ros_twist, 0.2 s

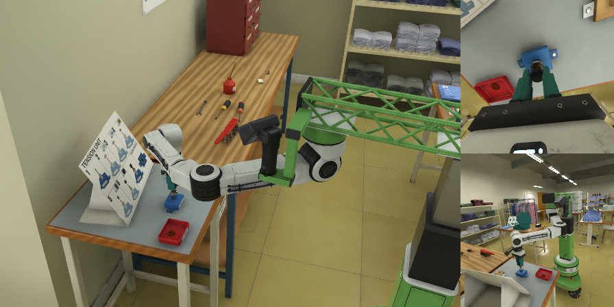R 873 0 98, 0 0 -100, 1 -100 0, 24. Base. Camera 154 1249 1171, 30 -78 -54, -93 -38 3

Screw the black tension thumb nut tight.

twist: {linear: {x: 0.004, y: 0.000, z: 0.000}, angular: {x: -0.01, y: 0.00, z: -0.04}}
gripper: {position: 0.040}
cmd_vel: {linear: {x: 0.000, y: 0.000}, angular: {z: 0.00}}
